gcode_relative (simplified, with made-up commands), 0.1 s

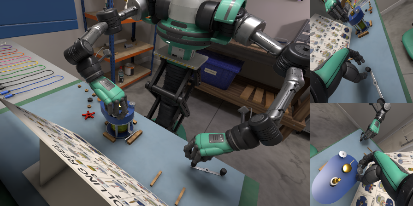R 564 50 148, -1 3 -100, -16 99 3, 21, tips 15 27 124, 24 63 126, 7 64 126, -10 40 66, -21 39 59. L 488 351 82, 0 -3 -100, -35 94 -3, 31, tips 15 -24 124, 24 -70 126, 6 -70 125, -10 -40 66, -22 -39 59. Base. Camera 857 358 525, -70 -38 -60, -56 82 12

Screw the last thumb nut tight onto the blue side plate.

T1 G91 G1 X-0.2 Y-0.5 Z-0.1 A0.1 B0.0 C-0.2 S20.0
T2 G91 G1 X0.0 Y0.0 Z0.0 A0.0 B0.0 C0.0 S31.0
